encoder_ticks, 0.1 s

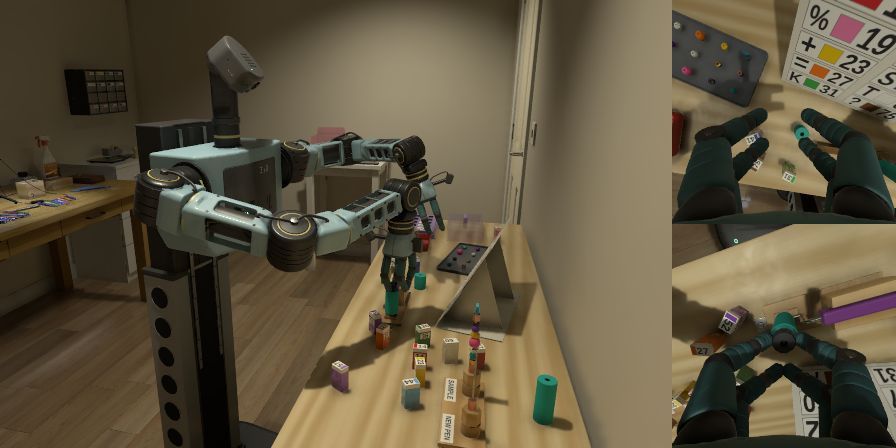R joints 72 -10 -73 67 -114 101 165, 445 118 96, 0 0 -100, 4 100 0, 20, tips 19 -18 130, 19 18 131, -19 5 127, -19 -7 127. L joints 73 88 -65 123 -104 85 -33, 444 386 172, 32 13 -94, 37 -93 0, 34, tips 19 25 131, 19 -25 131, -19 -25 131, -19 25 131. Torso joints 655. Base. Camera 826 -926 575, -45 85 -28, 89 46 -1
2873,1937,1218,2814,750,3193,3921,20,19,-18,130,19,18,131,-19,5,127,-19,-7,127,2873,3045,1306,3453,865,3021,1677,34,19,25,131,19,-25,131,-19,-25,131,-19,25,131,655,0,0,2048

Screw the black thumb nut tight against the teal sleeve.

2890,1925,1196,2796,774,3177,3687,27,19,-22,130,19,23,131,-19,10,127,-19,-12,127,2873,3045,1306,3453,865,3020,1677,34,19,25,131,19,-25,131,-19,-25,131,-19,25,131,656,0,0,2048
